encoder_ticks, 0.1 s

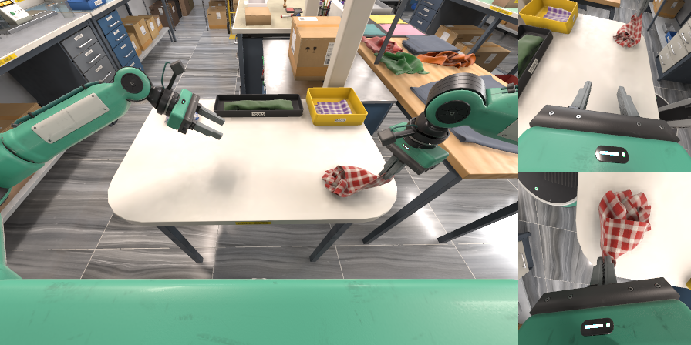R joints 113 73 -108 130 97 -88 -57, 428 -332 99, 1 1 -100, 92 39 1, 2. L joints 71 53 -65 109 117 -59 -43, 554 112 146, 1 -82 -58, -100 -1 -1, 50. Torso joints 525. Base. Head 0 52. Camera 129 -1 489, 61 0 -79, 0 -100 0
3337,2879,818,3525,3155,1046,1394,2,2857,2652,1307,3291,3375,1379,1554,50,525,0,0,2048,2048,2640

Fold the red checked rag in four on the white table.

3359,2855,848,3510,3189,1022,1429,0,2856,2652,1307,3291,3375,1379,1554,50,525,0,0,2048,2047,2640
